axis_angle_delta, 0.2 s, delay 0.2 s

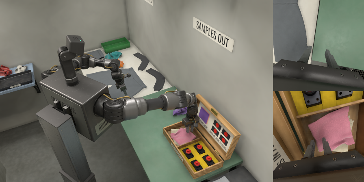R 583 -415 51, -5 2 -100, -86 50 6, 25. L 598 185 147, 25 0 -97, -55 -82 -14, 46. Base. Camera -523 -954 1376, 59 53 -61, 61 -79 -9

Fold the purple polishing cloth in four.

right position: 0.1 0.1 2.4; rotation: 0.11 -0.99 0.00 0.8; gripper: 2.8
left position: 0.0 0.0 0.0
base: 0.0 0.0 0.0
